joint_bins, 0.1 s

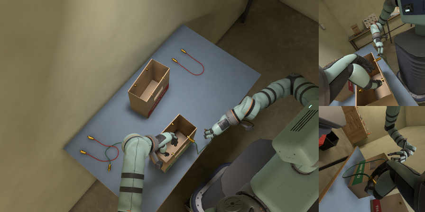R joints 38 39 -52 136 51 -59 9, 336 31 107, 37 34 -86, 1 93 37, 1, tips 15 29 89, 15 48 91, 5 38 53. L joints 55 80 -39 116 150 -86 -3, 373 204 213, -33 -8 -94, -21 98 -1, 32, tips 13 -17 105, 17 -62 105, 3 -62 105. Torso joints 232. Base. Camera 186 440 1310, 28 -27 -92, -68 -73 0

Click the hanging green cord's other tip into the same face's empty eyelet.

134 116 123 123 130 126 131 0 128 128 128 128 128 128 128 128 128 128 128 128 128 128 128 128 102 128 128 128 128 128 128 128 128 128 128 128 128 128
